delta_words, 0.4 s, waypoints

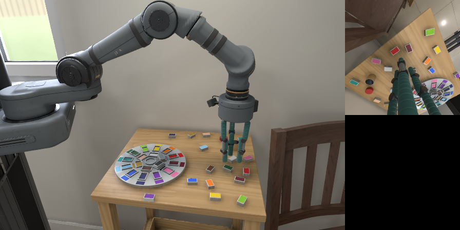R 170 438 649, -2 100 0, -9 -1 -100, 35. Base. Camera 500, -2 41 91, 100 4 0

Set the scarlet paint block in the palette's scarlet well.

R right 47 down 15 near 13 cw 8 tipright 1 B500500500
